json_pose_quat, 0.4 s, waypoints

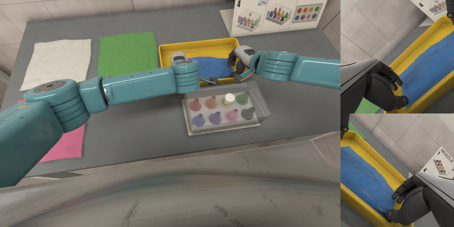R 488 -304 50, 19 0 -98, 98 -2 19, 25, tips 15 27 124, 21 67 125, 4 67 125. L 492 -98 51, 19 0 -98, -98 1 -19, 25, tips 15 -27 125, 21 -67 125, 4 -67 125. Base. Head -9 66. Camera 117 -9 547, 40 -6 -91, -15 -99 0
{"right": {"position": [0.488, -0.304, 0.050], "rotation": [0.065, 0.712, 0.696, 0.068], "gripper": 0.025, "thumb": [0.015, 0.027, 0.124], "index": [0.021, 0.067, 0.125], "middle": [0.004, 0.067, 0.125]}, "left": {"position": [0.492, -0.098, 0.051], "rotation": [0.069, -0.701, 0.706, -0.068], "gripper": 0.025, "thumb": [0.015, -0.027, 0.125], "index": [0.021, -0.067, 0.125], "middle": [0.004, -0.067, 0.125]}, "base": [0.000, 0.000, 0.000], "head": [-0.150, 1.149]}

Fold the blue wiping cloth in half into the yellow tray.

{"right": {"position": [0.525, -0.305, 0.049], "rotation": [0.026, 0.726, 0.687, 0.024], "gripper": 0.028, "thumb": [0.015, 0.025, 0.124], "index": [0.021, 0.069, 0.125], "middle": [0.004, 0.069, 0.125]}, "left": {"position": [0.538, -0.106, 0.050], "rotation": [0.026, -0.704, 0.709, -0.027], "gripper": 0.027, "thumb": [0.015, -0.025, 0.125], "index": [0.021, -0.068, 0.125], "middle": [0.004, -0.068, 0.125]}, "head": [-0.151, 1.149]}
